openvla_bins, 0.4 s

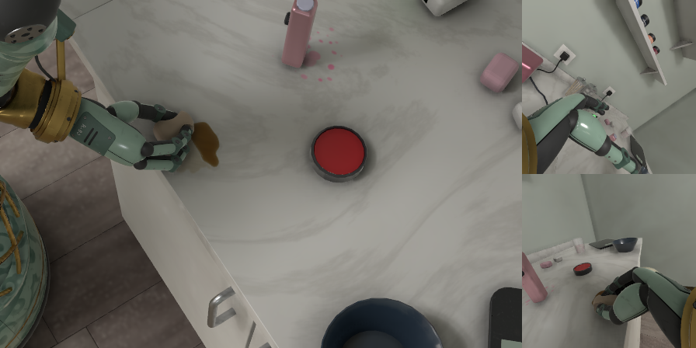R -90 -50 914, 63 -19 75, 56 78 -28, 10, tips 13 29 103, 17 50 104, 3 52 105. L -147 -337 801, 53 78 -33, -83 41 -38, 81, tips 13 10 103, 18 -89 104, 3 -89 105. Camera 1610, 8 -38 -92

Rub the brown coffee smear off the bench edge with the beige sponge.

154 158 118 128 128 128 0 128 126 129 128 129 129 128 128 128 128 129 128 128 128 128 255 128 128 128 128 128 128 128 128 128
